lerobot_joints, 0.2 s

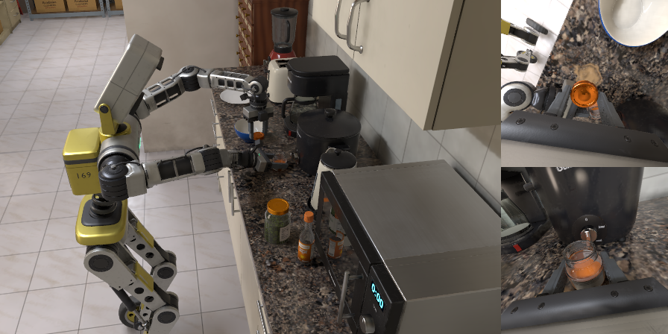R joints 89 -16 -127 57 -160 54 117, 639 136 28, 95 17 -28, 17 -98 1, 58. L joints 107 29 -102 66 -75 92 144, 555 197 129, 0 0 -100, 95 32 0, 50. Torso joints 403. Camera 252 -1388 1042, 14 82 -55, 99 -17 0
{"right_j1.pos": 88.8, "right_j2.pos": -16.4, "right_j3.pos": -127.4, "right_j4.pos": 57.1, "right_j5.pos": -160.4, "right_j6.pos": 54.4, "right_j7.pos": 116.6, "right_grip.pos": 53, "left_j1.pos": 106.6, "left_j2.pos": 28.9, "left_j3.pos": -102.0, "left_j4.pos": 65.6, "left_j5.pos": -75.1, "left_j6.pos": 92.4, "left_j7.pos": 144.1, "left_grip.pos": 45, "t1.pos": 403.2}

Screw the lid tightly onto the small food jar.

{"right_j1.pos": 89.3, "right_j2.pos": -16.2, "right_j3.pos": -127.2, "right_j4.pos": 57.8, "right_j5.pos": -160.2, "right_j6.pos": 54.8, "right_j7.pos": 116.5, "right_grip.pos": 44, "left_j1.pos": 106.5, "left_j2.pos": 28.2, "left_j3.pos": -102.0, "left_j4.pos": 65.0, "left_j5.pos": -75.0, "left_j6.pos": 92.4, "left_j7.pos": 145.2, "left_grip.pos": 36, "t1.pos": 403.2}
